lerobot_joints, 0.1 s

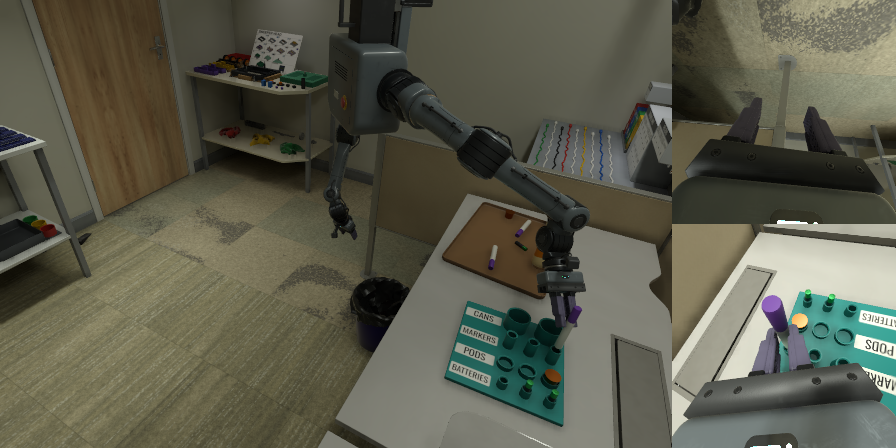R joints 29 88 -61 78 -66 -46 10, 249 -820 864, -21 -74 -64, -96 28 0, 17. L joints 8 19 -125 58 34 -61 131, 69 224 441, 42 28 -87, -56 83 0, 60. Torso joints 405. Base. Camera -517 -1295 1581, 27 79 -56, 96 -29 4
{"right_j1.pos": 29.4, "right_j2.pos": 87.9, "right_j3.pos": -61.2, "right_j4.pos": 78.4, "right_j5.pos": -66.3, "right_j6.pos": -45.6, "right_j7.pos": 10.3, "right_grip.pos": 18, "left_j1.pos": 7.7, "left_j2.pos": 19.2, "left_j3.pos": -125.1, "left_j4.pos": 57.5, "left_j5.pos": 33.9, "left_j6.pos": -61.5, "left_j7.pos": 131.2, "left_grip.pos": 64, "t1.pos": 405.0, "forward.pos": 0.0, "left.pos": 0.0, "turn_left.pos": 0.0}

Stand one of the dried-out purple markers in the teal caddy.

{"right_j1.pos": 39.6, "right_j2.pos": 88.1, "right_j3.pos": -72.2, "right_j4.pos": 78.7, "right_j5.pos": -65.9, "right_j6.pos": -45.1, "right_j7.pos": 10.9, "right_grip.pos": 11, "left_j1.pos": 7.7, "left_j2.pos": 19.3, "left_j3.pos": -125.1, "left_j4.pos": 57.6, "left_j5.pos": 33.9, "left_j6.pos": -61.6, "left_j7.pos": 131.2, "left_grip.pos": 64, "t1.pos": 404.5, "forward.pos": -0.1, "left.pos": -0.2, "turn_left.pos": 0.0}
